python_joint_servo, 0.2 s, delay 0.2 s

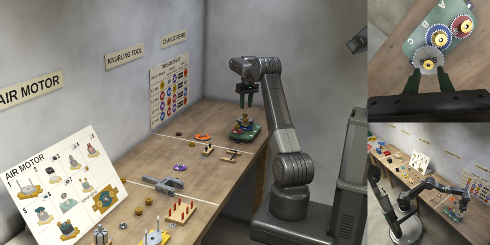R joints 51 53 39 0 88 168, 434 -564 132, 0 0 -100, 62 78 0, 35. Torso joints 392. Base. Camera -173 1366 836, 42 -83 -37, -89 -45 1
arm.servo_j([0.888, 0.925, 0.685, 0.002, 1.528, 2.926])
arm.gripper.move(0.035)
torso.move(0.392)
base.move(0.000, 0.000, 0.000)

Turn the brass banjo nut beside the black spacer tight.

arm.servo_j([0.888, 0.907, 0.556, 0.001, 1.677, 2.927])
arm.gripper.move(0.106)
